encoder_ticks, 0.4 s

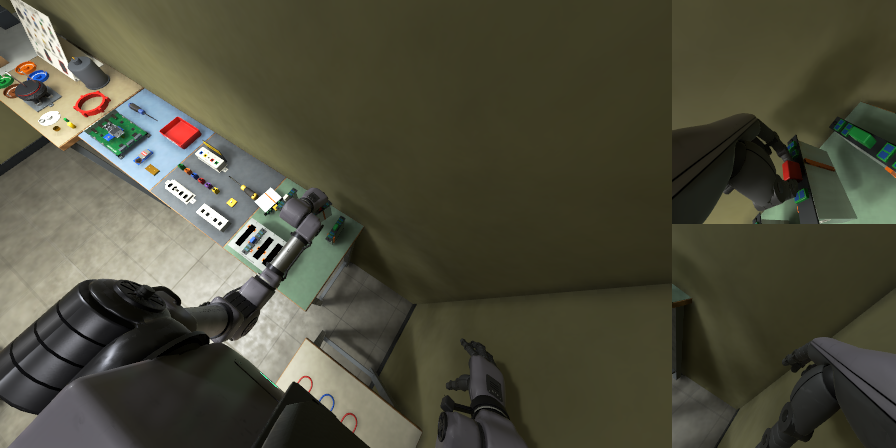R joints -38 22 142 6 -65 18, 283 -312 1120, 0 0 -100, 100 0 0, 96, tips 15 -12 123, 26 105 124, 5 106 125, -16 106 122, -40 102 103. L joints -3 2 93 -7 -49 -7, 483 314 996, 9 23 -97, -99 11 -7, 9, tips 15 -29 124, 22 -62 125, 5 -44 63, -12 -42 56, -28 -40 51. Torso joints 722. Base. Camera 206 32 1809, 30 21 -93, 57 -82 0
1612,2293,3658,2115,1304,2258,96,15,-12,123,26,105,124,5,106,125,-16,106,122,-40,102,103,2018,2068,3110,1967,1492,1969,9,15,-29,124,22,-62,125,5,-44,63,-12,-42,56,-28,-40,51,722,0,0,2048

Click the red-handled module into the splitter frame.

1612,2292,3658,2115,1304,2257,96,15,-12,123,26,105,124,5,106,125,-16,106,122,-40,102,103,2016,2070,3119,1970,1486,1968,0,17,-40,121,21,-51,121,5,-44,63,-12,-42,56,-27,-40,51,722,0,0,2048
